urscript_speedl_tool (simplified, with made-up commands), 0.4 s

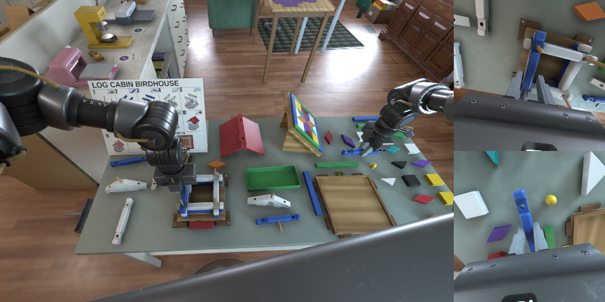R 555 650 471, 0 100 0, 4 0 -100, 17. L -142 584 271, 0 100 0, 100 0 4, 30. Base. Head -12 54. Camera 693, 0 81 59, 100 0 0

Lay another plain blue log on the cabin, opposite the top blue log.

right: speedl(in_tool([-0.174, 0.044, -0.106, -0.01, -0.01, -0.45]), a=5)
right: rq_move(235)
left: speedl(in_tool([0.027, -0.112, -0.056, 0.00, 0.01, -0.62]), a=5)
left: rq_move(186)
set_base([0.000, 0.000, 0.000])
set_head([0.00, 0.00])
